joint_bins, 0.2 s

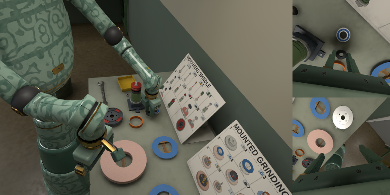R joints 30 -10 10 89 96 158 100, 469 -239 278, 0 0 -100, 0 -100 0, 110. L joints 35 16 -49 43 62 -77 -80, 450 240 40, -2 0 -100, 86 -52 -1, 32. Torso joints 605. Base. Camera 684 -469 811, -25 70 -67, 92 39 6

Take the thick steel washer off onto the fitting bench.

128 128 128 128 128 128 128 255 138 110 127 80 124 157 100 0 128 128 128 128
